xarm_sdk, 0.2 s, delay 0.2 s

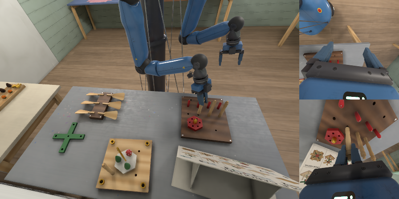R 428 -37 128, 35 3 -94, -9 100 0, 17. L 310 287 173, 19 6 -98, 73 66 18, 94. Base. Camera 717 -487 721, -59 28 -76, 51 86 -8
right.set_servo_cartesian([428.3, -37.3, 128.0, 179.9, 20.4, -174.9])
right.set_gripper_position(151)
left.set_servo_cartesian([309.9, 287.3, 173.0, 169.7, 4.5, 131.1])
left.set_gripper_position(850)
base.move(0.0, 0.0, 0.0)

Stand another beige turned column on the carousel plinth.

right.set_servo_cartesian([419.8, -86.7, 157.6, 179.8, 20.4, -179.4])
right.set_gripper_position(0)
base.move(-0.1, -0.1, 0.0)
